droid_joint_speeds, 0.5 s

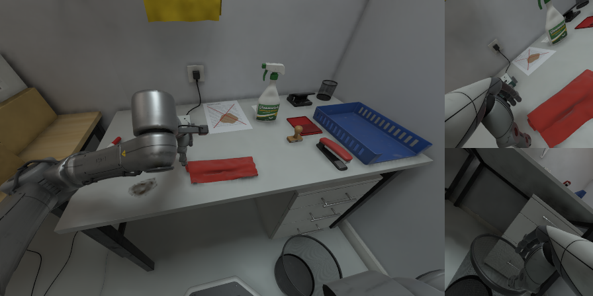R joints -28 63 -68 75 -105 -69 171, 104 -463 361, 47 0 -88, 88 0 47, 49, tips 13 18 135, 24 84 136, 6 84 135, -11 84 131. L joints 63 32 -52 136 44 -115 84, 520 20 833, 0 0 -100, -99 14 0, 69, tips 12 -8 134, 25 -94 135, 6 -94 135, -11 -94 132. Torso joints 493. Base. Head -11 43. Camera 133 -18 1198, 72 -14 -68, -20 -98 0

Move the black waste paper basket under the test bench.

[0.00, -0.01, 0.00, -0.02, -0.01, 0.00, 0.01, 0.53, 0.000, 0.000, 0.000, 0.000, 0.000, 0.000, 0.000, 0.000, 0.000, 0.000, 0.000, 0.000, 0.05, 0.01, 0.01, 0.00, 0.06, 0.00, 0.02, 0.33, 0.000, 0.000, 0.000, 0.000, 0.000, 0.000, 0.000, 0.000, 0.000, 0.000, 0.000, 0.000, -0.018, 0.000, 0.000, 0.000, 0.00, 0.00]
